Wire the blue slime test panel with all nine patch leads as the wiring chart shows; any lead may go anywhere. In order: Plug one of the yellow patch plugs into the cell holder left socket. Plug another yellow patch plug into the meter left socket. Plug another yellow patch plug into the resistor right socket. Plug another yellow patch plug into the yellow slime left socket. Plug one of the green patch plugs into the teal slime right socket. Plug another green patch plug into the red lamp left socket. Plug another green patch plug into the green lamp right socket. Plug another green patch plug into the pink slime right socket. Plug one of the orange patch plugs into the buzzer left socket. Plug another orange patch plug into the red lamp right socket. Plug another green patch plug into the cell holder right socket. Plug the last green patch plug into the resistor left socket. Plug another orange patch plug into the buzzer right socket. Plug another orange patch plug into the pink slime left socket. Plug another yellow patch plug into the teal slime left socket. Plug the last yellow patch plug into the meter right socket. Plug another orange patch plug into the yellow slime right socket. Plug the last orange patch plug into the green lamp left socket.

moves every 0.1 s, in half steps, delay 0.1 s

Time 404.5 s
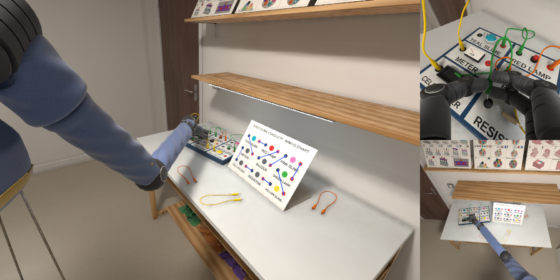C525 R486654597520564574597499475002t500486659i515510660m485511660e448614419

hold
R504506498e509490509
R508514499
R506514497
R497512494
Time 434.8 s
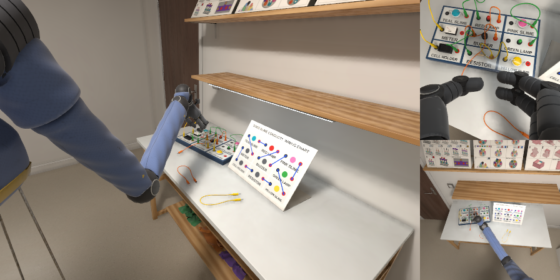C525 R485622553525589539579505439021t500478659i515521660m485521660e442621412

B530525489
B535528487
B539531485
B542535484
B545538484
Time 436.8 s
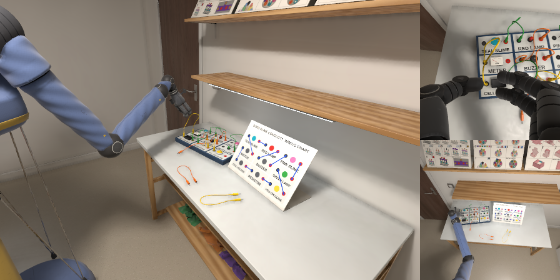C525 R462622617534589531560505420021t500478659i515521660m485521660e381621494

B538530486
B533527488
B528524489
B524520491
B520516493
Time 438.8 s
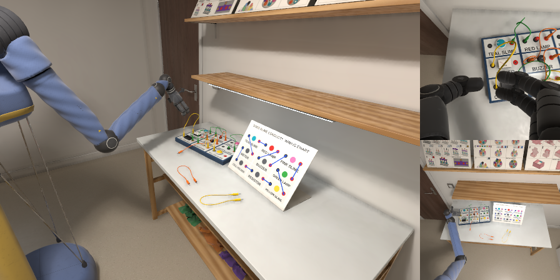C525 R459624619538589527555502417021t500478659i515521660m485521660e370625503

R506526380500506496500
R509530376500508496500
R511532376500508496500
R512536380500508498500
R512538384500508500500
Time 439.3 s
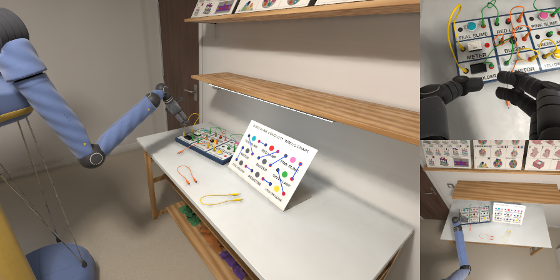C525 R462633586542587526550501414021t500478659i515521660m485521660e359634480

R510542398495508509500e448516482
R506548415488506518500e462508521
R503560439479504531500e488496554
R503566457474502539500e518486568
R501562474475502541500e538480568
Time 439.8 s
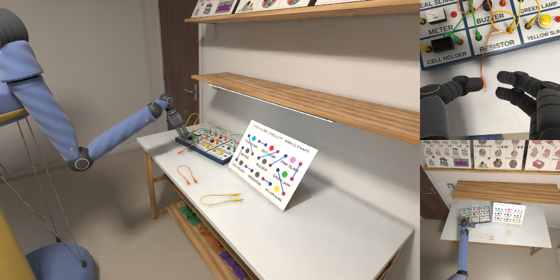C525 R463646566527595516547502412021t500478659i515521660m485521660e348636483

R498554480476502539500e545478557
R496536486481500530500
R497518490486500520500
R496506497
hold
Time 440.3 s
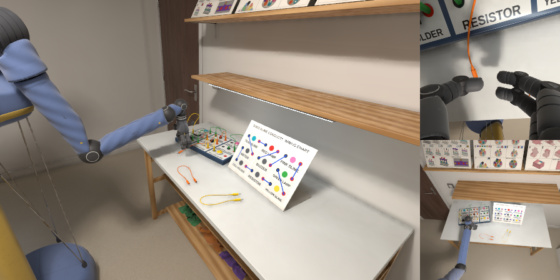C525 R463658562500600500546500411021t500478659i515521660m485521660e356632495

hold
hold
hold
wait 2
R498498500
hold
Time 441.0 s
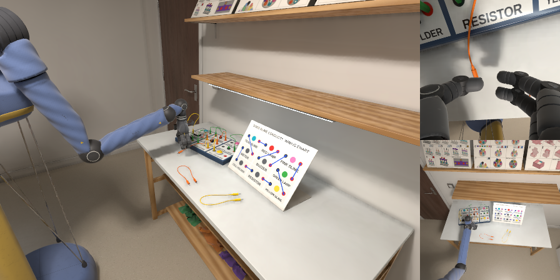C525 R463658562500600500546500411021t500478659i515521660m485521660e357631495

hold
hold
R495506507500490500500
R488516518500478500500
R481530530500468500500
R478538537500462502500
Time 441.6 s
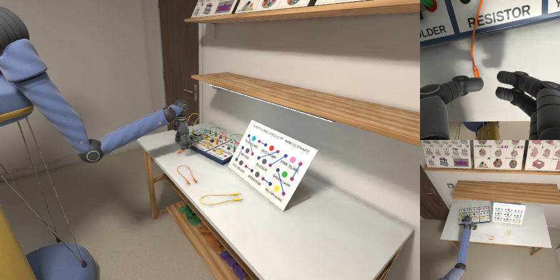C525 R461661565500600500555500417021t500478659i515521660m485521660e355631497

R481540530500466502500
R488538520502478500500
R493530507502490498500
R496522500
R498512498
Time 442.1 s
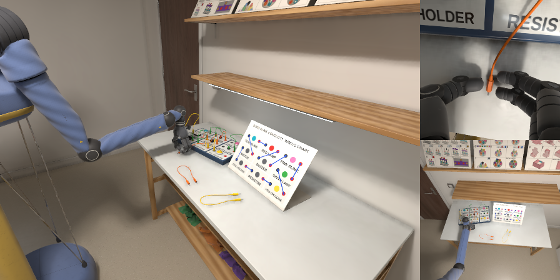C525 R458671571500600500572500430021t500478659i515521660m485521660e354632497

R498506498
hold
hold
R496494498509500491500i500501500
R496490497520498481500t500499500
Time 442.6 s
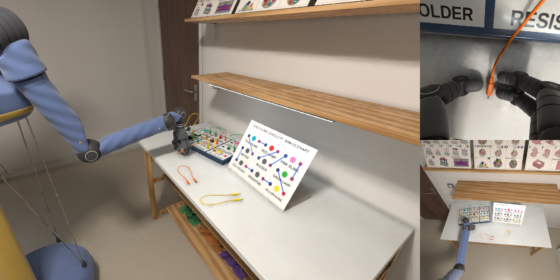C525 R458673571501600501572500430020t500478659i515521660m485521660e352633496

R493490495525498477500
R493492493524500479500
R496498497514502486500
hold
R500500500
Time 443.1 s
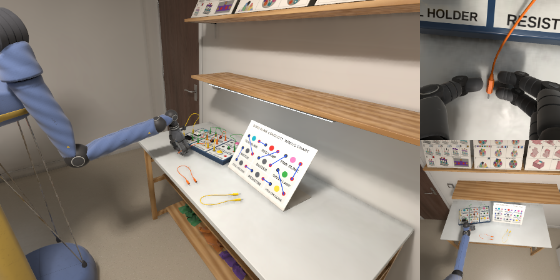C525 R458672571516597518572501430022t500477659i515521660m485521660e340636491

hold
hold
Rm500501502
Rt500505500i500496500m500497502
Ri500495500m500496501
Rt500505500i500495500m500496501
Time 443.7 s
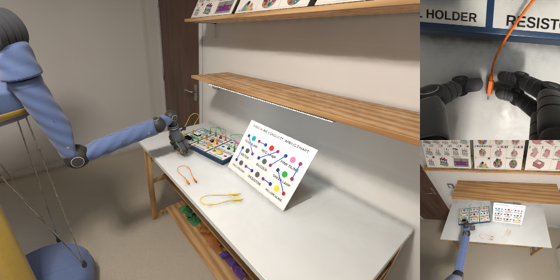C525 R458672571516597517572500430020t500478659i515521660m485520659e340636490

Rt500504500i500495500m500495501
Rt500503500i500495500m500496501
Rt500503500i500495500m500496501
Rt500504500i500495500m500496501
Rt500501500i500495500m500496501
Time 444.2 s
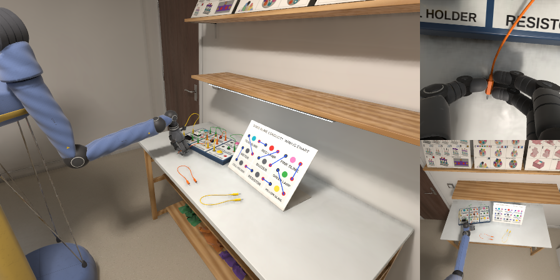C525 R458672571516597517572500430006t500484659i515513660m485513660e340636490

Rt500500499i500499499m500500501
Rt500502498i500499498m500499499
Rt500503497i500499498
Rt500504498i500498499m500498499
hold
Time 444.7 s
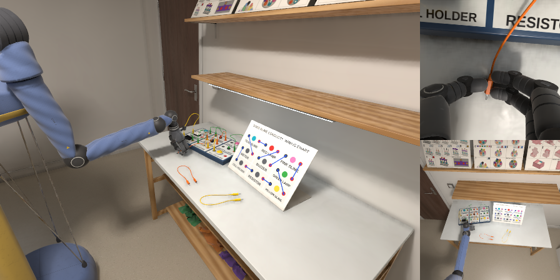C525 R458672571516597517572500430004t500485658i515511660m485511659e340636491

hold
R498490498
R498482500t500502499
R504468502500502498500
R512454503499506494500
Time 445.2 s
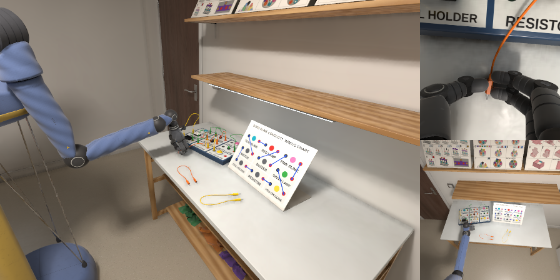C525 R458670571516597517572500430003t500486658i515511660m485511660e341636491

R529436507497516490500t500503499i500497499m500496499
R544426513495524489500t500504498i500496498m500496498
R556424515494528485500
R563424519496532480500m500496498e624468457
R567424518497532478500e626458461
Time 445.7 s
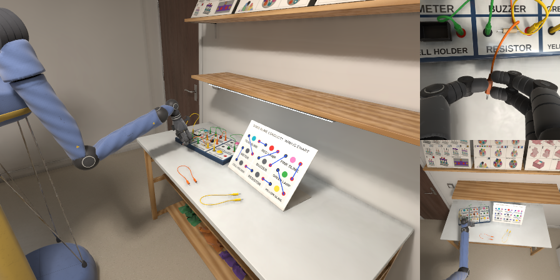C525 R470653574530595508556489418002t500486658i515511660m485511660e366631479

R567426518499532478500e627448467
R569430518501532478500e628438473
R579442519503534475500
R589454518505536473500
R601472516509538473500
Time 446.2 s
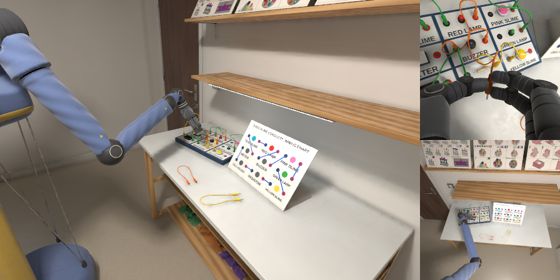C525 R488638578549587496528480406002t500486658i515511660m485511660e395618471

R611488515513538470500
R618502512514538468500
R622510512516536466500
R617516514516534468500e550438565
R605522518515530470500e525456592
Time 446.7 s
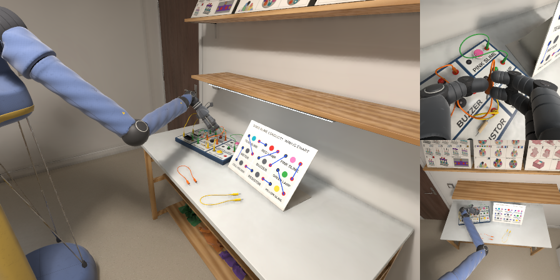C525 R523637581569570480483488402002t500486658i515510660m485511660e425590478

R587528524511524473500e499474613
R570534530507520477500e483482625
R550538532504516483500e470488635
R534538534501512488500e457490642
R517532528499508492500e455488626
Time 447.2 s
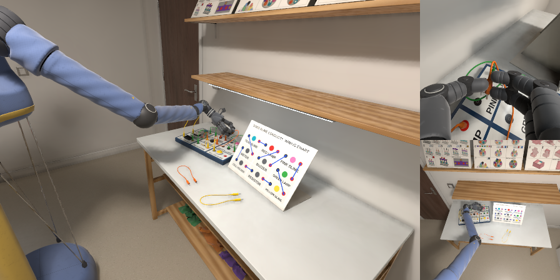C525 R545646587576557468461500408002t500486658i515510660m485511660e422584508

R507522521499504494500t500504498i500497499m500496497e462488599
R499510512
hold
R492498503500500500500
hold
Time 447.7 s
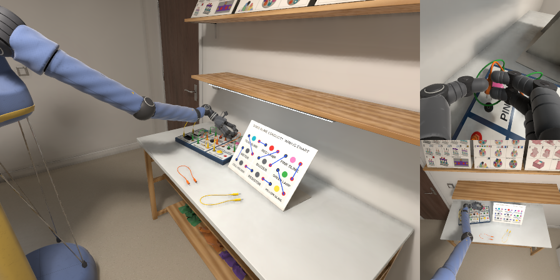C525 R548650591576554465458501409002t500486658i515510660m485510659e418583520

hold
hold
hold
R496494497
R495492495
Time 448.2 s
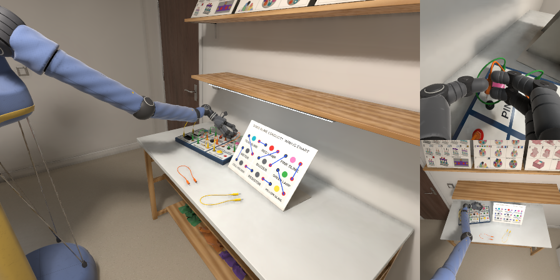C525 R547650591576554465458501409002t500486658i515510660m485510659e418583520

R495492495
hold
hold
R497506494
R499518490
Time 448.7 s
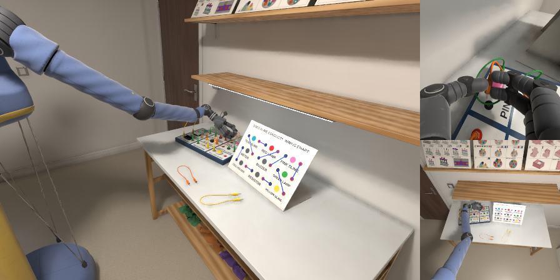C525 R547650591576554465458501409002t500486658i515510660m485510659e417583520

R499524488
R499522490
R495518495
R492510499
R492506499t500505498i500496498m500497499
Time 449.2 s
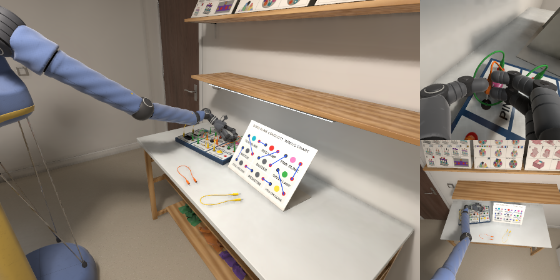C525 R547658589576554465458500409002t500486658i515510660m485510659e415584522

R492504501
R488506501e484494536
R486506502e480494539
R486502502
R488498501
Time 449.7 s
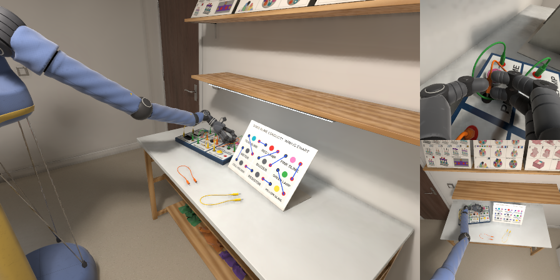C525 R546660590576555465458501409002t500486659i515511661m485511660e413585525

R490496501498500500500
R488494503496500500500
R485494506494498503500
R483492508492498503500
R481492508495500509500
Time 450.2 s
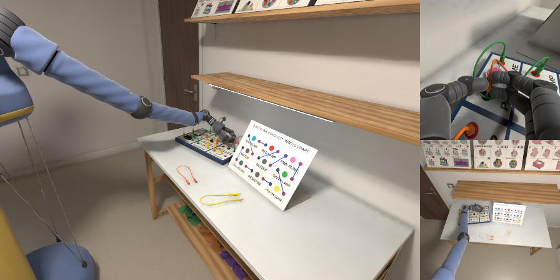C525 R545659591576554464458498409003t500486660i515511661m485511660e412584527

R477492511498502514500
R477496509501502522500
R481496506505502528500
R488494499514502535500
R495490495523502542500i500496499m500499500
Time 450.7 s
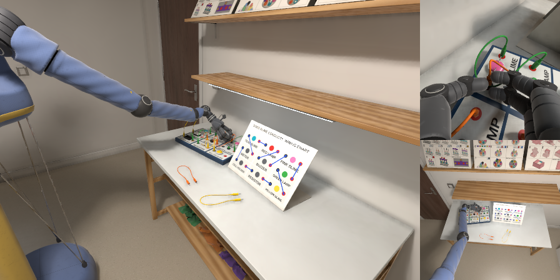C525 R541659594567565463458492410001t500486660i515510659m485508658e413583528

R499490494530504545500
R499490494530504545500t500506496i500495498m500499500
R500494496530502545500
R500498496527500541500
R496504497517500526500i500496499
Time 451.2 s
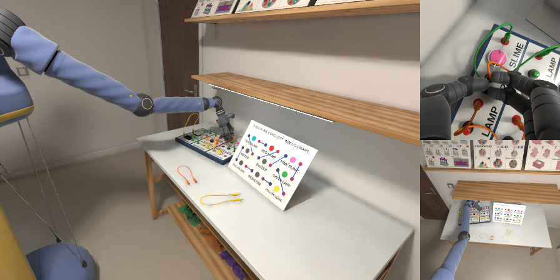C525 R540658594531594484458498409000t500486659i515510659m485507658e416578529

R494510497i500495499
R491514495i500495500
R493514493
R497514490
R501508492
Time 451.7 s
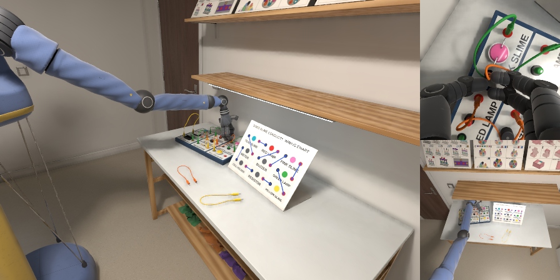C525 R539660594524597489458500409000t500485659i515510658m485507658e417577529

R501508492
R503508492
R501508494
R502510496
R500510496
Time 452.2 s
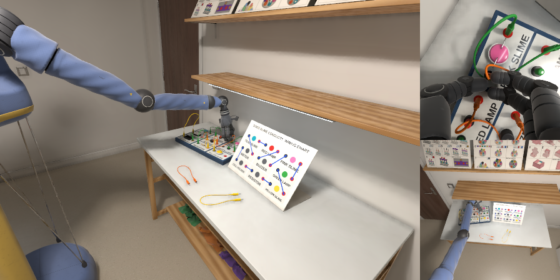C525 R540660594524597489458500409000t500485659i515510657m485507658e417576530

R497510494
hold
hold
R497506494t500505497i500497501m500501500
R497502494t500500498i500503502m500506501
